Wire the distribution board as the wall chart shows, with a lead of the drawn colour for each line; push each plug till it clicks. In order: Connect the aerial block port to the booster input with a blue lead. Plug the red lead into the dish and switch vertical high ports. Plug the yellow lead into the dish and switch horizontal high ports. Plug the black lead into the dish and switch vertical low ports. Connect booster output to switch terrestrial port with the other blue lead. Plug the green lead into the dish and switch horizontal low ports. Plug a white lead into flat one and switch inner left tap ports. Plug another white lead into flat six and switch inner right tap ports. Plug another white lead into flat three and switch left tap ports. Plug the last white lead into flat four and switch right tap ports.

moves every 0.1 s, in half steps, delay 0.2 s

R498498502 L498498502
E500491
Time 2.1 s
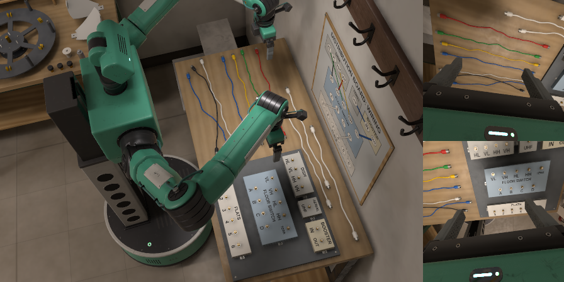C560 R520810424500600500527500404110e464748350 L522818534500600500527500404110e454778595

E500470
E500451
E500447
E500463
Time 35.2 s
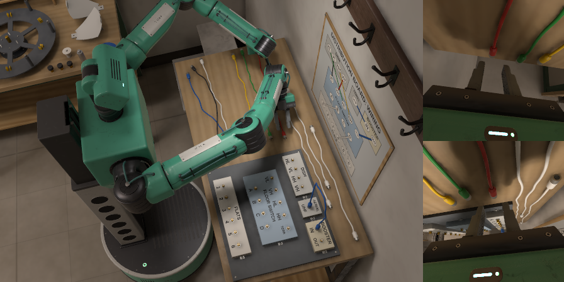C560 R539875478513575436598500520032e502803429 L518875584488575565402500482032e447793583

L499496496
R499498494 L501496494
R499498492 L501496494
hold
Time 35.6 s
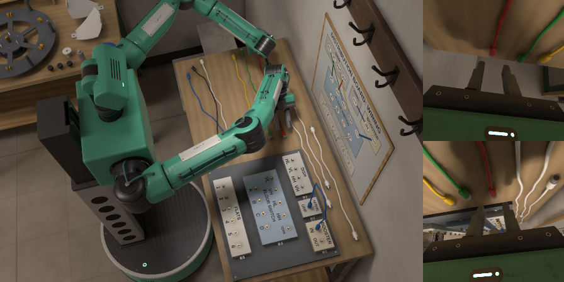C560 R539875478513575436598500520032e502803429 L517875584488575565402500482032e447793583

hold
R498500498500500500492 L498500498500500500492
R499514492 L497516504500498500500
R502528486500502500500e499518504 L498530510
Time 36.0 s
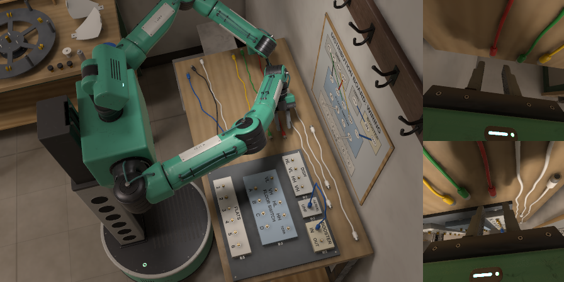C560 R539875477513575436598500520032e502803429 L518875584488575565402500482032e447793583

R504534489e497520506 L500534510500498500500
R501530494 L499530504e508534499
R497526495 L498524500e504538503
R496520497 L496520499e506530499
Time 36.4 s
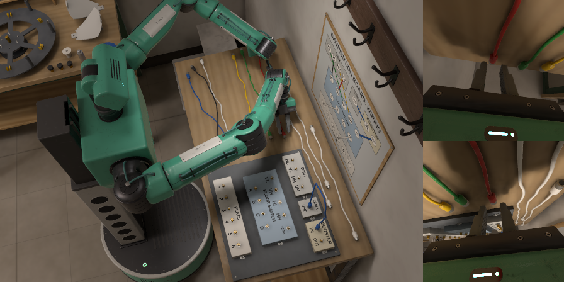C560 R540880476513575435598500519024e502806429 L518881586487575564402500481024e449796583

L498510498e502514498
R498502498 L498502498
hold
hold
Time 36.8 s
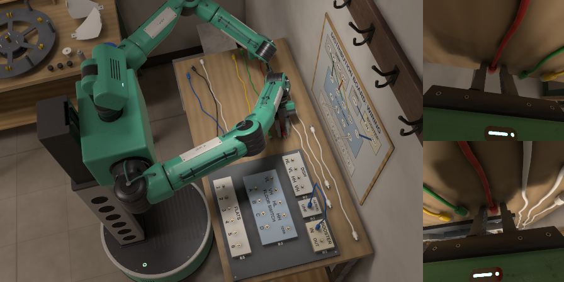C560 R540885476513575435598500519024e502809429 L518885586487575565402500480024e448801583

R498502498502500500476 L498504498498500500476
hold
hold
hold
R498494498506500503500 L498496500494500499500
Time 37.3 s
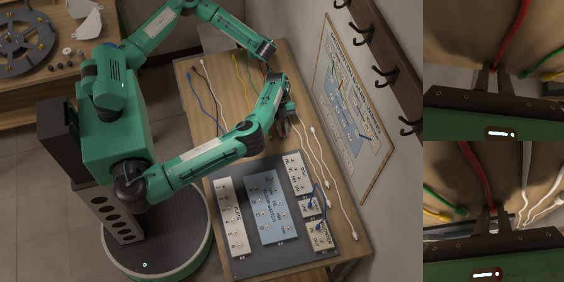C560 R540885476513575436598500519014e502809429 L518885586487575564402500480014e448801583

R500480498513500504500 L498482500486500498500
R499458496522500504500 L498460498478500496500
R495442493528500503500 L499438492474500496500
R496432489530500505500e519450436 L498428486473500493500
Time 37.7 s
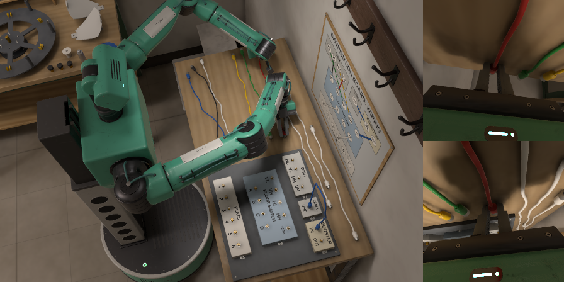C560 R540883476512579439598501519014e504807426 L518884586488579560402500480014e446801585

R496430487530502505500 L501426480471500493500
R496432485532502505500 L505430472468500495500
R495442481534500506500 L506440463466500496500
R494446473534502504500 L508446451466500496500
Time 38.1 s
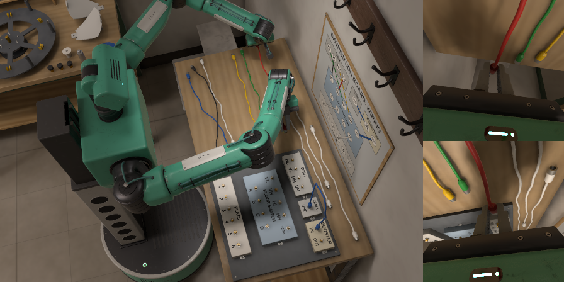C560 R539869474509590458598499519014e508795411 L518869584492590543402500481014e438796590

R492450462534504504500e505480399 L511448437466500496500e501486496
R491456456534504502500 L510454427466500496500
R488466451536504502500 L514464419466502494500
R487476447534504502500 L515478413466502494500
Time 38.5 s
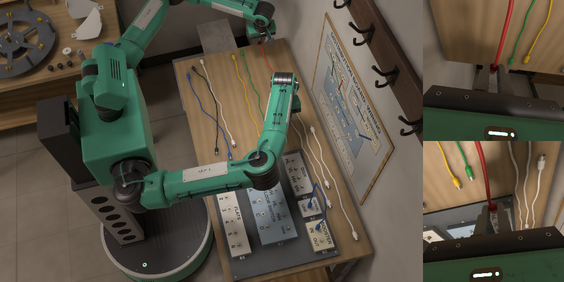C560 R538857469506598482598497518014e510789389 L520857573495598518402498481014e435793592

R488486441534506502500 L516486407466502496500
R488492439533508499500 L517490401466504498500e527512484
R486492437533508499500 L517490397468504497500e532512481
R484488436531508499500e461524394 L518488395470504497500e534516479
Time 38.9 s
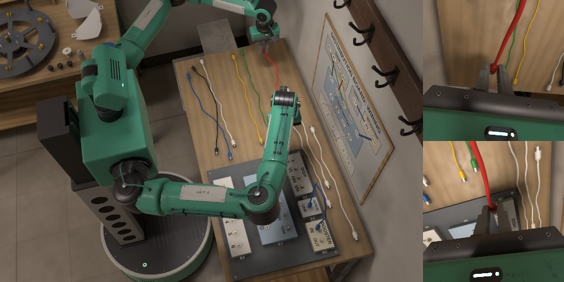C560 R536851457505599509599494513014e508791362 L524852555499600492402497483014e437795591

R486488441528508501500e459522406 L518488395472504497500e534518477
R489490447524508500500 L517490397474504498500e539520474
R488490451522510500500 L517490399476504498500e537516472
R488488453522510500500 L519490400478504496500e540516468
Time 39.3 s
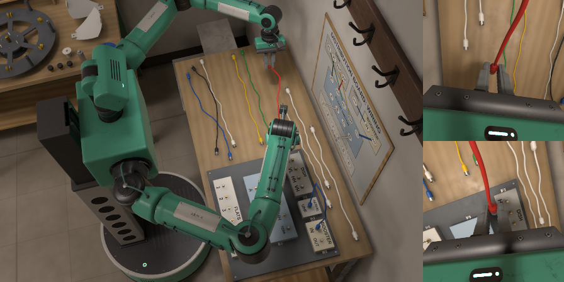C560 R533849444507595532599491505014e499796338 L529849531500595469401495487014e444797587

R490488454522508500500 L517488399478504496500e540516466
R489488456520508501500 L515488399478504496500e541516464
R489490458520510501500 L517488399478504496500e541522462
R488488461520510501500 L517488399480504497500e544522457
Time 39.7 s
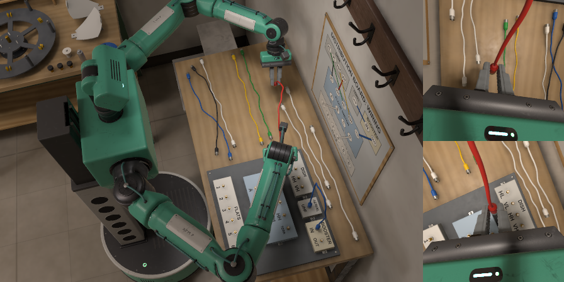C560 R531847433510587547599491496014e489801321 L533847509500588453400495491014e452800580

R490488464518510501500 L517488399482504497500e545516451
R491488470516508501500 L517488399484504497500e543516448
R492488474514508500500 L517488401486504498500e544518445
R494488477512508500500 L517488401486504498500e543514440
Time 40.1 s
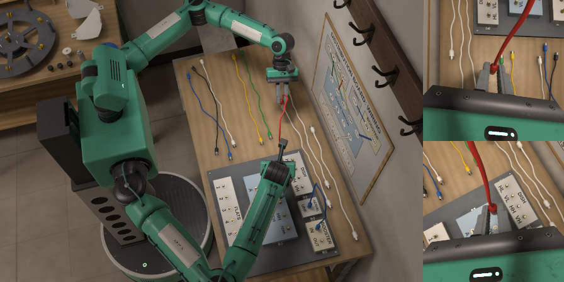C560 R529845424514580559599493487014e477805310 L538845486500581441400496495014e461804571

R493490479512508502500 L517488401486504498500e539516440
R493488481512508502500 L517488401488504498500e540512432
R492488485510508502500 L517490401488502498500e536512431
R494488487508506501500 L517488401490502496500e535514427
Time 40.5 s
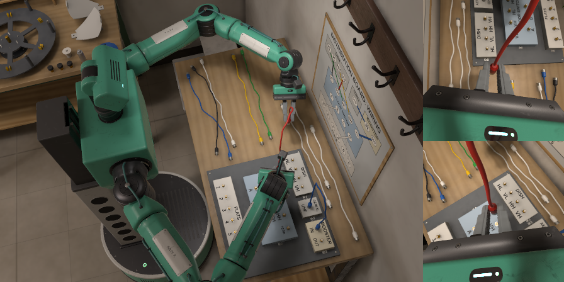C560 R528843418517573566598496480014e469806303 L542843464499574433400497499014e470807559

R495486491508506499500 L517486401492502497500e536506417
R495490495506506501500 L517490401494502499500e531504412
R497490495504504501500 L515492401494502499500e528508409
R496494497504504501500 L516494407494502497500e523508411
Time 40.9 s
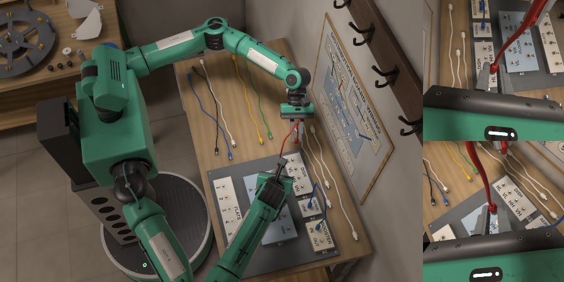C560 R528840415520568570597498475014e464807300 L547840441498569428400499502014e478808542

R496506499504504501500 L514504417e516508416
R496530499 L508528439496500499500e511520433
R496560499502502500500 L504556466
R498580502 L502576488
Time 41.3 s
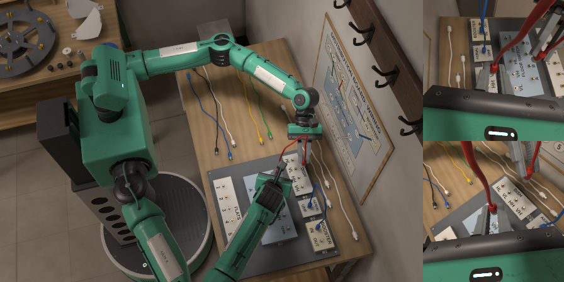C560 R527840414522566572596500471014e462808298 L551840420497567426400499504014e483809523

R498590502 L498586498
R498582502 L496580501e495544491
R496564501 L496562501
R496540501 L496538501500500498500
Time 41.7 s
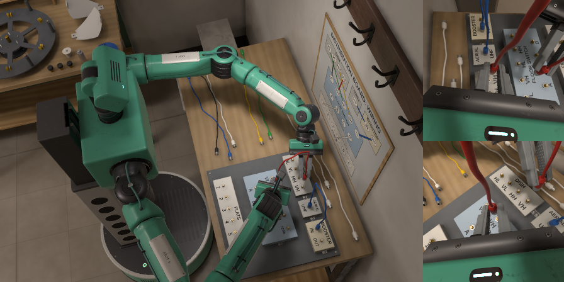C560 R527857414522566572596500471014e461812298 L552856415497566425400499504014e483819518

R496516501 L495516503
L497500504
hold
hold
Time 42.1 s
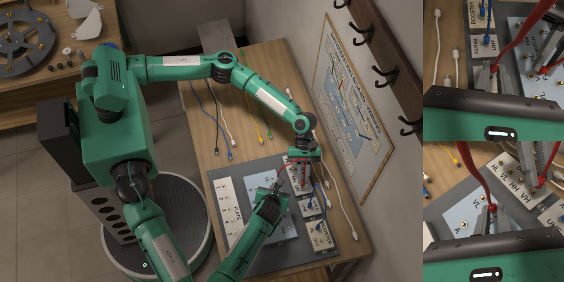C560 R527867414522566572596500470014e462814299 L552866415497566425400500503014e483824517

hold
hold
R497496504 L495498505
R497496506
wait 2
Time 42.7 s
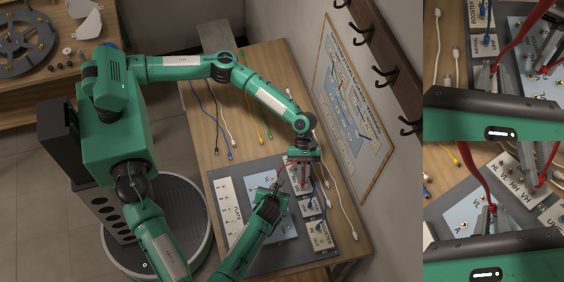C560 R527867414522566572595500470014e462814299 L551866415497566425400500503014e483824518

L498496502
hold
hold
R498502502 L497500504
R498508502 L497504504
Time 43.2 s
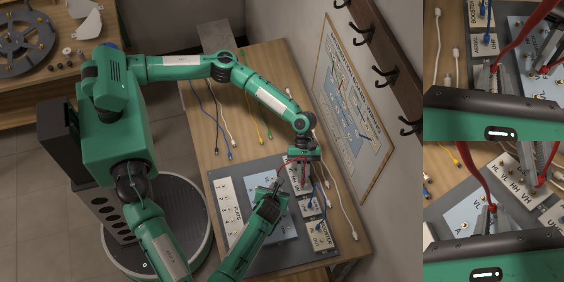C560 R527867414522566572596500470014e462814299 L551866415497566425400500503014e482824518

R498512502 L500508502
R498512502 L500510502
R498510502 L498510502
R498510502 L495510503
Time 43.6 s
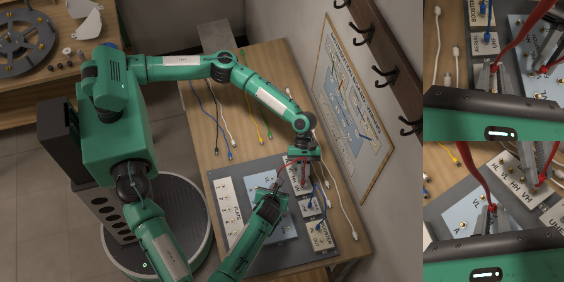C560 R527869414522566572596500470014e463815299 L552868416497566425400500503014e482825518

R498510502 L496508501
R498508502 L498508502
R498506502
hold
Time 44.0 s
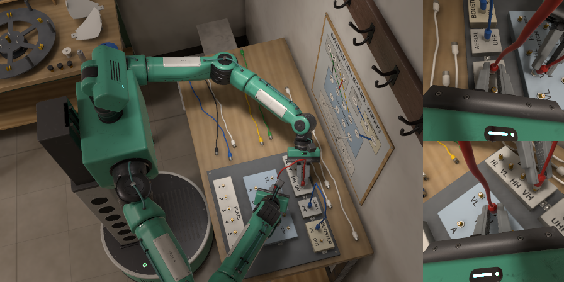C560 R527871414522566572596500470014e463816299 L552870416497566425400500503014e482827518

L498502502
hold
hold
hold
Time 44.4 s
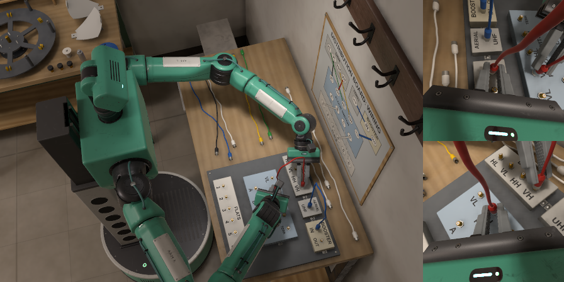C560 R527872414522565572595500470014e463816299 L552871416497566425400500503014e482827517

hold
L498506502
R498504502 L498512502
R498508502 L498514502
R498512502 L498518502
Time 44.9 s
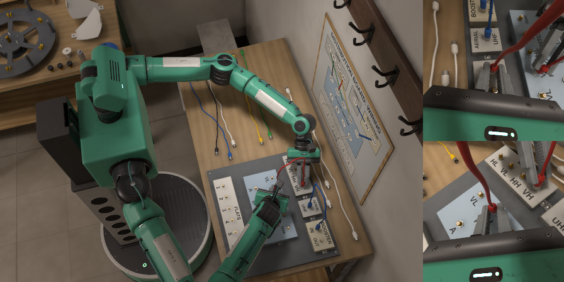C560 R527872414522565572595500470014e463816299 L552871416497565424400500503014e482827517

R498516502 L498520502
R498518502e508498503 L498518502
R498518502 L498520502
R498522502 L498518502
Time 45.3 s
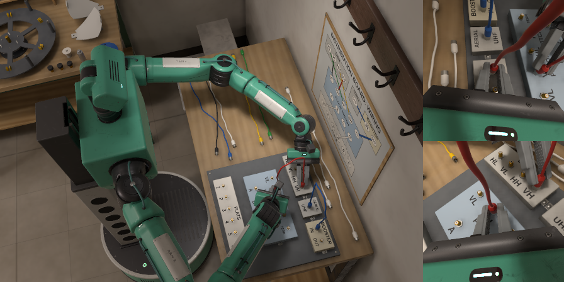C560 R527873414523565573595500470014e463816300 L552872416498565424400501503014e482829517

L498508502
R498520502 L498500502
R498512502 L498498502
R498502502
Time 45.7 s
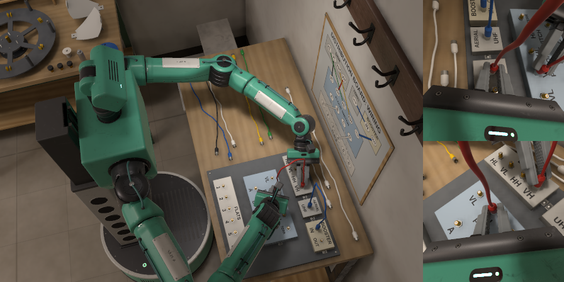C560 R527873414523564574595500470014e463816299 L552872416498565424400500503014e482829517

R498500502
hold
hold
R498498502500500500500
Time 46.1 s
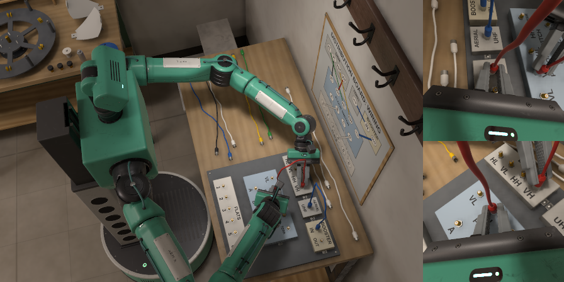C560 R527873414522565573596500470014e463816300 L552872416497566425400500503014e482829517

hold
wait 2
R498498502500500500518 L498498502500500500518
hold
L496498501
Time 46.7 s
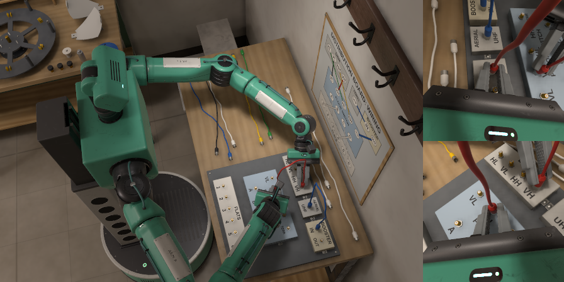C560 R527873414522565573596501470014e463815300 L552872416497566425400500503014e482828517

hold
R494492497 L497492508
R491480484498500500500 L499480518
R487466469 L499464532
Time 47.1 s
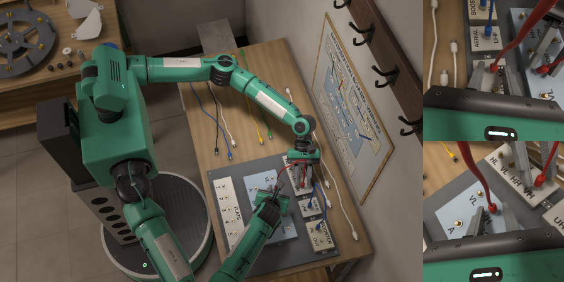C560 R527873414522565573596501471032e463815300 L552872416497566425400500503032e482828517

R483452457 L497450544
R481438454 L497446556
R483428457498500500500 L493450568504500501500e496464550
R487418469496498499500 L487462575510500502500
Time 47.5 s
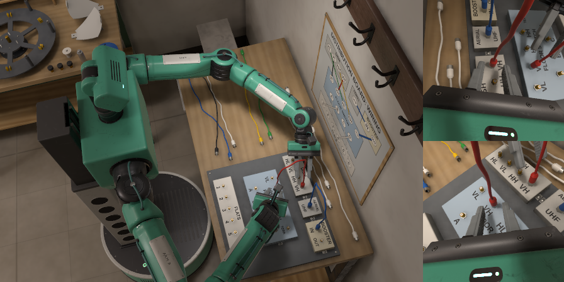C560 R525867407522566572595500470032e456813296 L552865422497566425400500503032e482825523

R490408490494498501500 L478478583518498501500
R495402507492498501500 L469496588524498502500
R497400518490496500500 L464504593526498502500e479460561
R496402522488496500500 L462508595528496503500e478458559
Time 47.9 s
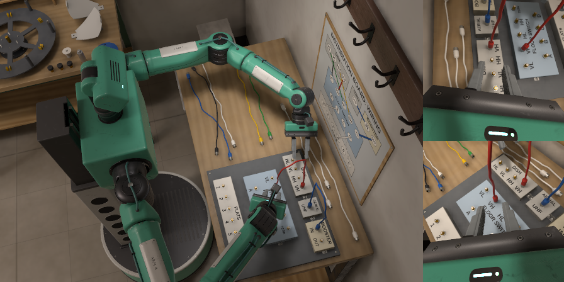C560 R522849400522568570596500471032e448811292 L549857438498572430400499502032e479817537

R496408524486496500500 L460508595530496503500
R495422532482496501500 L458510592530498503500e476460547
R495446542475494502500e576466545 L460510595530498503500e474460546
R495468552471492501500e582456556 L461508597528496503500e475464542
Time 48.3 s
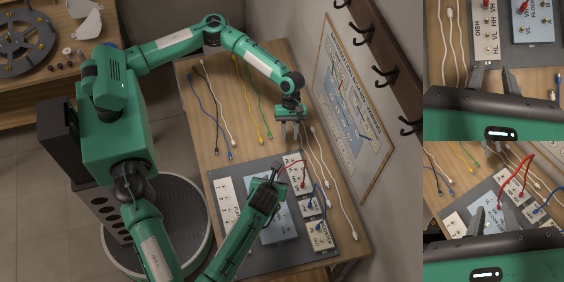C560 R522827404520574564596497474032e456806296 L541859459498585447400497499032e474808551

R493484556467492501500 L459508597528496503500e473468540
R491496555465492500500 L460506595530498503500e474470534
R491502555467490501500 L460506595530498503500e475470530
R493512556467490501500 L460506595530496503500e470472533
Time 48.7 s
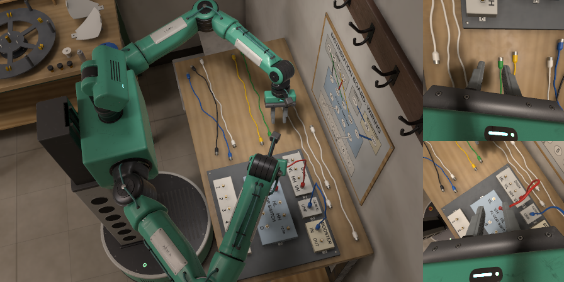C560 R521820415516586548598493480032e474797307 L533862480498594466400496495032e467800562

R493524556465492500500 L460506595530496503500e470474531
R493536556465492500500 L459506597530496503500e471474528
R493548556467490503500 L459504597530496503500e471476526
R491556553467490503500 L460504595530496503500e471482526
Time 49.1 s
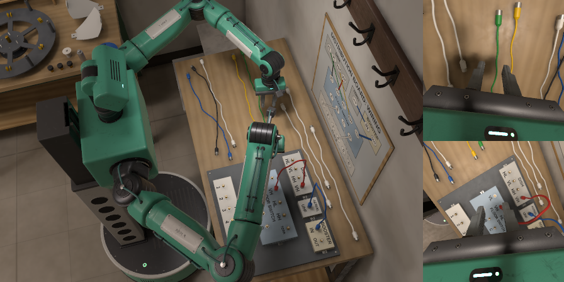C560 R520823427513596525599490489032e489788325 L524863501496599488400495492032e460793570

R491558553465492500500 L460504593530498503500e472482524
R493558554465492500500 L460504593530498503500
R493556554467490501500 L460502595530496503500
R493556554467490501500 L460502595530496503500
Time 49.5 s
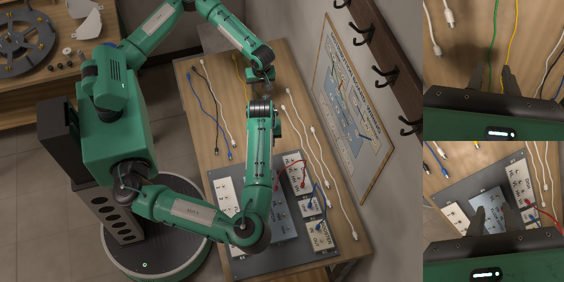C560 R518835439511599499599489499032e501785347 L515865522494599511401495488032e452788577

R493556552467490501500 L460502593530496503500e472488520
R493556552467492501500 L460502593528496503500e473488518
R493554552467492501500e509506625 L460502591528496503500e470492519
R493554554467490501500e496492633 L458504590530498503500e475498518
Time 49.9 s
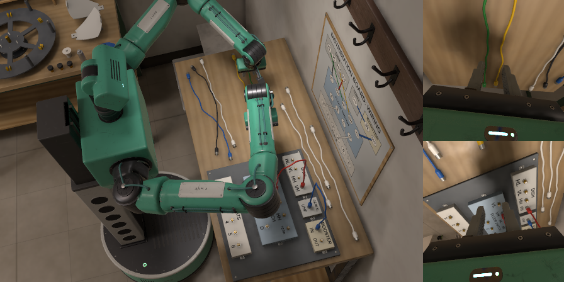C560 R517848451511596474599491509032e508786372 L507866543491594532401496484032e444785583

R495554554467490501500e483484639 L459506588530498503500e477500516
R496552550467490501500e478502632 L464510583528496503500
R496552546472492499500e481534614 L468518572524496502500
R496552536478494500500e485548589 L475524555520498501500e489532516
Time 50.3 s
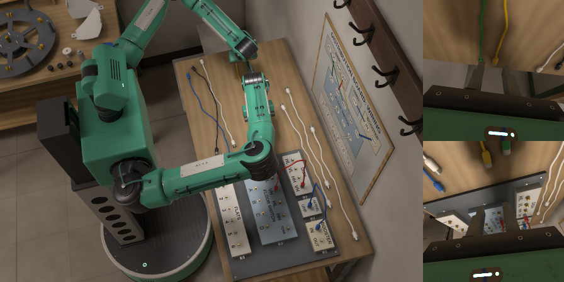C560 R516861463512586451598496517032e508784401 L498868564488585552402498481032e437784588

R497546520486496500500 L484528532512500500500e496540513
R497534508494498499500 L491528515506500501500e503532507
R498516500498498500500 L495512503
hold
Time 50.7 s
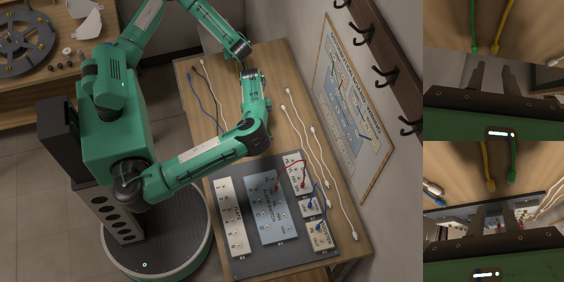C560 R516872472515576436597500522032e504792421 L492874577486577563402500479032e434789592

R498500498
hold
hold
hold
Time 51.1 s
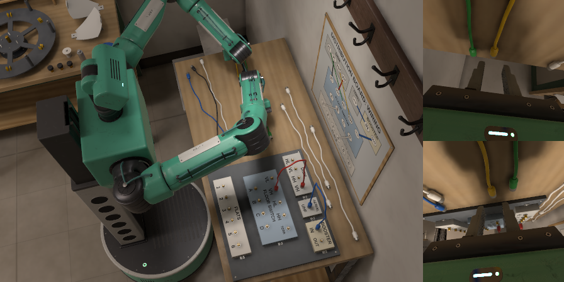C560 R516875472515575436597500523032e504794423 L492875578486576564402500479032e434791592

R499498496 L499498496
R499498494
L499498496
hold
hold
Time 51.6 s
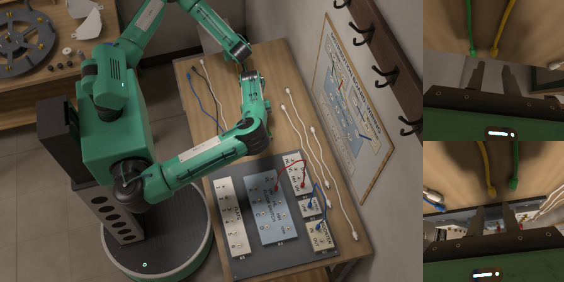C560 R516875472515575436597500523032e504794422 L492876578486576564402500479032e434791592

R501514492502502500492 L497512504500498498492
R502532486 L496526510502496498500
R502536486 L499530508
R499530492 L500526502
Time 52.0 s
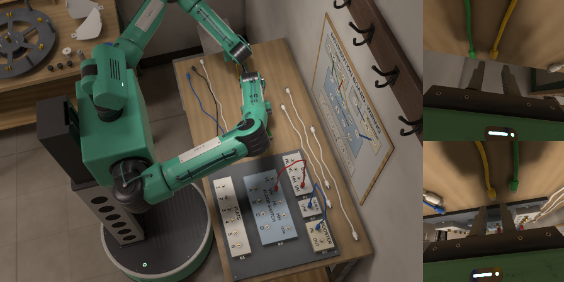C560 R516877471515576436597500522024e504795422 L492878578486576564402500478024e434791592

R497524495 L498524500
R496518497 L498518498
R498510498 L498508498e504518501
L498500498e500512502
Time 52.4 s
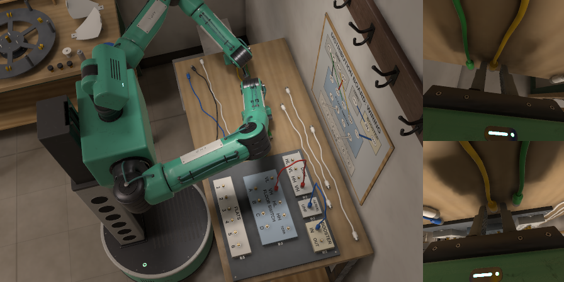C560 R517884470515576436597500522024e505799421 L492884579485575564403500477024e436795592

hold
hold
R498500498500500500476 L498498498500500500476
hold
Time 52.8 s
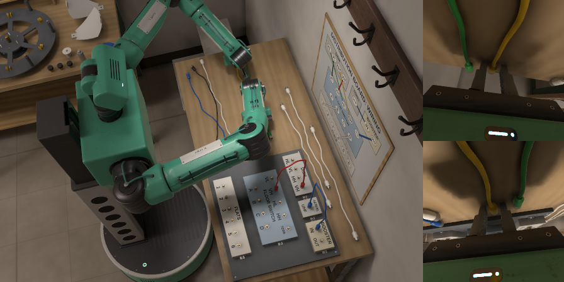C560 R517885470515576436597500522024e505800422 L492885579485575564403500477024e435797592

R498500498
hold
R498498498502500500500 L500496498498500500500
R498486498510500504500 L500484498490500498500
R498468498519500505500e510474463 L499466496481500495500
